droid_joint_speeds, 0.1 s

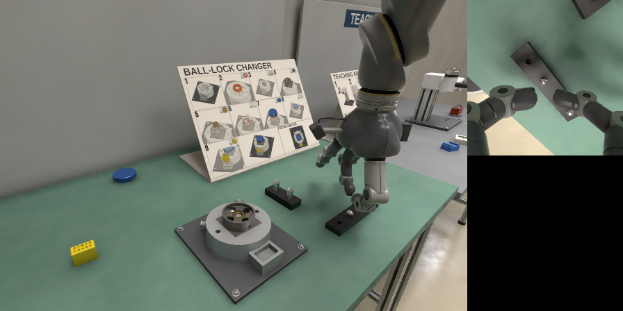R joints 0 37 -16 116 11 34 -14, 524 -111 53, 0 0 -100, 91 -42 0, 17, tips 0 -21 158, 30 125 157, 0 19 161, -30 124 157. Torso joints 783. Base. Camera 232 264 337, 83 -35 -43, -39 -92 1

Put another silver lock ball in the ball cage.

[0.02, 0.01, 0.01, 0.00, 0.01, -0.01, -0.01, 0.89, 0.000, 0.000, 0.000, 0.000, 0.000, 0.000, 0.000, 0.000, 0.000, 0.000, 0.000, 0.000, -0.001, 0.000, 0.000, 0.00]
